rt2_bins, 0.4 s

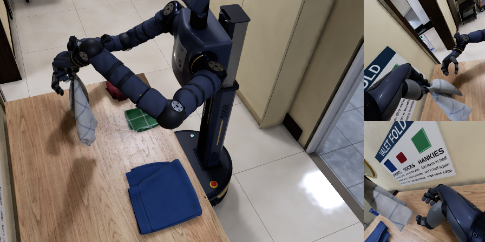R 606 -8 1006, -19 91 -36, 98 21 0, 42, tips 15 18 124, 21 75 125, 4 75 125, -13 76 122, -27 78 109. L 583 140 1198, 12 -13 -98, -66 73 -17, 0, tips 13 -40 124, 22 -49 125, 2 -49 126, -12 -47 121, -27 -48 109. Base. Camera 552 1165 2046, -25 -62 -74, -95 31 6

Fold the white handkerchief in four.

0 125 130 126 129 129 102 143 128 128 128 128 128 128 128 128 128 128 128 128 128 128 128 130 130 128 127 127 174 255 128 128 128 128 128 128 128 128 128 128 128 128 128 128 128 128 128 128
